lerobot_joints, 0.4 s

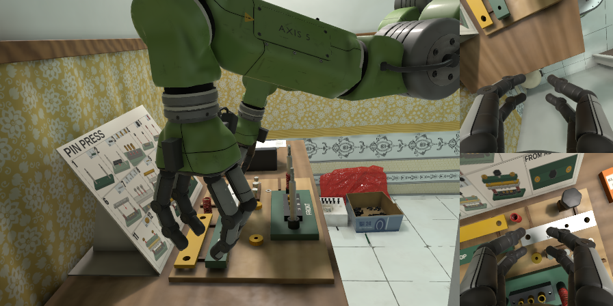R joints -25 -19 55 59 139 93 -77, 514 -55 108, 35 -7 -93, -26 -97 -2, 33, tips 18 -24 147, 18 24 147, -18 24 147, -18 -25 146. L joints 25 -1 50 61 56 -142 8, 486 387 196, 0 0 -100, -92 39 0, 34, tips 18 25 146, 18 -25 147, -18 -25 146, -18 25 146. Torso joints 822. Base. Camera 393 753 420, 14 -94 -31, -99 -12 -9
{"right_j1.pos": -25.0, "right_j2.pos": -19.4, "right_j3.pos": 55.1, "right_j4.pos": 59.0, "right_j5.pos": 139.5, "right_j6.pos": 92.8, "right_j7.pos": -76.6, "right_grip.pos": 26, "right_thumb_x.pos": 18.4, "right_thumb_y.pos": -24.4, "right_thumb_z.pos": 146.7, "right_index_x.pos": 18.4, "right_index_y.pos": 24.4, "right_index_z.pos": 146.5, "right_middle_x.pos": -18.4, "right_middle_y.pos": 24.2, "right_middle_z.pos": 146.8, "right_ring_x.pos": -18.4, "right_ring_y.pos": -24.8, "right_ring_z.pos": 146.3, "left_j1.pos": 25.1, "left_j2.pos": -1.3, "left_j3.pos": 50.3, "left_j4.pos": 61.2, "left_j5.pos": 55.8, "left_j6.pos": -142.3, "left_j7.pos": 8.0, "left_grip.pos": 27, "left_thumb_x.pos": 18.4, "left_thumb_y.pos": 24.8, "left_thumb_z.pos": 146.4, "left_index_x.pos": 18.4, "left_index_y.pos": -25.1, "left_index_z.pos": 146.8, "left_middle_x.pos": -18.4, "left_middle_y.pos": -25.1, "left_middle_z.pos": 146.3, "left_ring_x.pos": -18.4, "left_ring_y.pos": 24.7, "left_ring_z.pos": 146.4, "t1.pos": 822.1, "forward.pos": 0.0, "left.pos": 0.0, "turn_left.pos": 0.0}

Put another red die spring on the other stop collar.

{"right_j1.pos": -24.8, "right_j2.pos": 3.6, "right_j3.pos": 43.7, "right_j4.pos": 42.2, "right_j5.pos": 140.9, "right_j6.pos": 87.8, "right_j7.pos": -73.9, "right_grip.pos": 26, "right_thumb_x.pos": 18.4, "right_thumb_y.pos": -24.5, "right_thumb_z.pos": 146.6, "right_index_x.pos": 18.4, "right_index_y.pos": 24.5, "right_index_z.pos": 146.5, "right_middle_x.pos": -18.4, "right_middle_y.pos": 24.3, "right_middle_z.pos": 146.8, "right_ring_x.pos": -18.4, "right_ring_y.pos": -24.0, "right_ring_z.pos": 146.3, "left_j1.pos": 25.1, "left_j2.pos": -1.4, "left_j3.pos": 50.4, "left_j4.pos": 61.2, "left_j5.pos": 55.9, "left_j6.pos": -142.5, "left_j7.pos": 8.1, "left_grip.pos": 27, "left_thumb_x.pos": 18.4, "left_thumb_y.pos": 25.3, "left_thumb_z.pos": 146.7, "left_index_x.pos": 18.4, "left_index_y.pos": -25.2, "left_index_z.pos": 146.8, "left_middle_x.pos": -18.4, "left_middle_y.pos": -25.3, "left_middle_z.pos": 146.3, "left_ring_x.pos": -18.4, "left_ring_y.pos": 24.9, "left_ring_z.pos": 146.5, "t1.pos": 822.1, "forward.pos": 0.1, "left.pos": 0.0, "turn_left.pos": 0.0}
